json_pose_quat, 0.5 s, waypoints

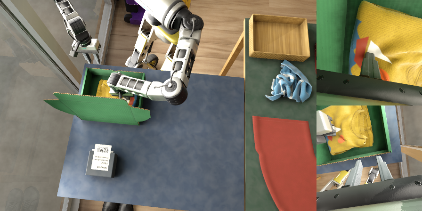R 408 -52 156, 11 27 -96, 63 -77 -15, 35. L 400 155 24, -8 11 -99, 63 -76 -14, 0. Base. Camera 576 561 1220, -20 -21 -96, -71 71 0
{"right": {"position": [0.408, -0.052, 0.156], "rotation": [0.111, -0.935, -0.324, -0.096], "gripper": 0.035}, "left": {"position": [0.400, 0.155, 0.024], "rotation": [0.065, -0.939, -0.337, 0.020], "gripper": 0.000}, "base": [0.000, 0.000, 0.000]}

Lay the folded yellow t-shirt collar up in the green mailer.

{"right": {"position": [0.408, -0.051, 0.156]}, "left": {"position": [0.393, 0.165, 0.022], "rotation": [0.067, -0.939, -0.337, 0.022]}}
